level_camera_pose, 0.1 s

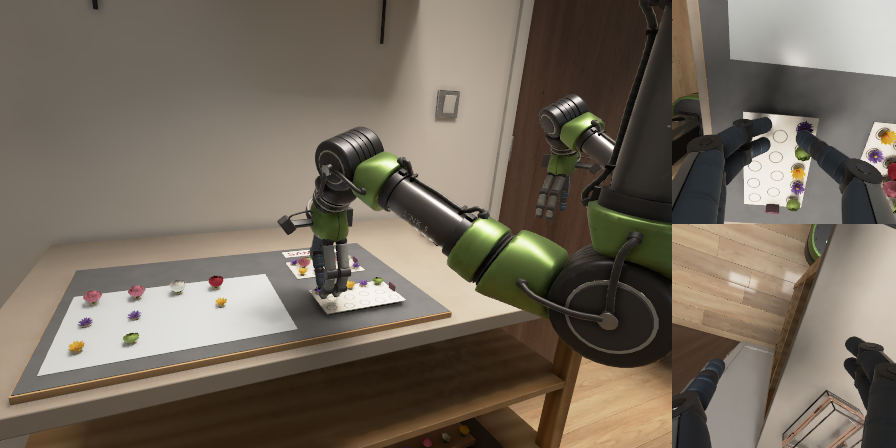R 557 214 953, 0 100 -1, -70 0 -71, 123, tips 0 -71 145, 12 70 146, -12 70 146. L -6 287 618, 0 100 0, -39 0 92, 24, tips 0 21 146, 12 -21 146, -12 -21 147. Base. Camera 337, 1 28 96, 100 -4 0
R639553488500600499430500429123t500500500i500500500m500500500 L499572404500600500461500592024t500500500i500500500m500500500 B500500500

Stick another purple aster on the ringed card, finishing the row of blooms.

R639553488500600499430500429124i500501500m500501500 L499570404500600500461500592025
